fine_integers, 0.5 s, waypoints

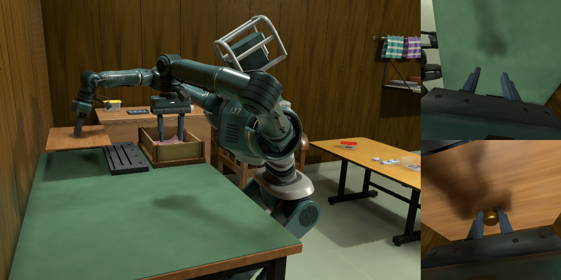R 654 -230 130, 31 0 -95, -4 100 -1, 29. L 380 181 195, 0 0 -100, 100 0 0, 46. Base. Camera 603 1159 458, -32 -91 -26, -94 33 2
65383,-22979,13026,-571,28272,-46,2912,37988,18052,19497,-22226,-22182,-16,4563,0,0,0

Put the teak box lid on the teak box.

65018,-23004,13801,-573,28272,-46,12,37953,18069,19513,-22231,-22187,-22,4563,-19,-7,0
